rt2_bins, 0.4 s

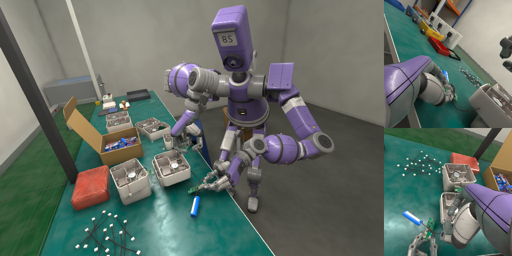R 663 -35 149, 6 30 -95, 34 -90 -26, 5, tips 18 33 106, 18 62 108, 6 43 74, -10 40 66. L 650 4 38, 41 -86 -31, -90 -43 -2, 9, tips 14 -43 123, 15 -77 126, 3 -57 125, -10 -40 66. Camera 1087 201 479, -79 -42 -45, -42 90 -9

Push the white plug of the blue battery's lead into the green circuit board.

0 128 128 128 128 128 128 242 128 128 128 128 128 128 128 128 128 128 128 128 128 128 120 147 148 131 255 128 128 128 128 128 128 128 128 128 128 128 128
